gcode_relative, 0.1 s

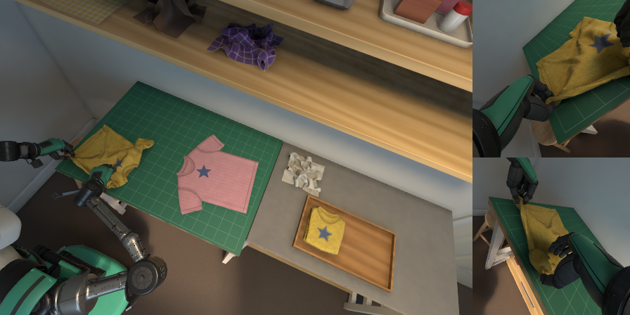R 504 -68 45, 10 7 -99, 83 55 12, 53, tips 15 13 124, 21 81 126, 4 81 125, -13 82 122, -27 84 109. L 533 148 25, 4 -9 -100, -99 13 -5, 0, tips 15 -46 121, 20 -58 126, 3 -56 124, -13 -52 122, -28 -53 109. Base. Camera 325 -625 1007, 48 9 -87, 39 -91 12

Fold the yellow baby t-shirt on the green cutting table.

T1 G91 G1 X1.4 Y-3.1 Z8.7 A-0.4 B0.4 C-1.2 S53.3
